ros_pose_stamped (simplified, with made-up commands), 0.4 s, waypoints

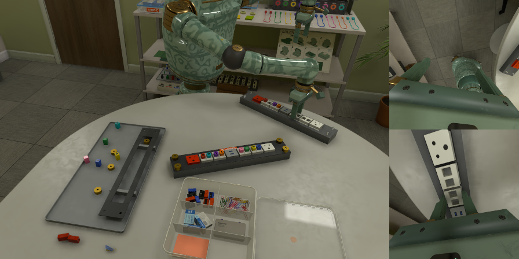R 618 -84 48, 0 -1 -100, -10 -99 1, 36. L 434 293 234, 0 0 -100, 0 -100 0, 110. Base. Camera 940 -1181 763, -50 62 -61, 78 63 1
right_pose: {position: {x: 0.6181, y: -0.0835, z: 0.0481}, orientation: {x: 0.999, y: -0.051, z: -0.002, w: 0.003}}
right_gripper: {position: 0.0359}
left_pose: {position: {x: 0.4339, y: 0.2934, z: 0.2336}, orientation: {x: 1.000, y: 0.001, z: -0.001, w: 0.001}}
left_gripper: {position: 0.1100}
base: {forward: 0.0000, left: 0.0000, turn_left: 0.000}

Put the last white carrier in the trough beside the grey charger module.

right_pose: {position: {x: 0.6176, y: -0.0841, z: 0.0426}, orientation: {x: 0.999, y: -0.049, z: -0.001, w: 0.002}}
right_gripper: {position: 0.0258}
left_pose: {position: {x: 0.4344, y: 0.2930, z: 0.2337}, orientation: {x: 1.000, y: 0.000, z: -0.002, w: 0.001}}
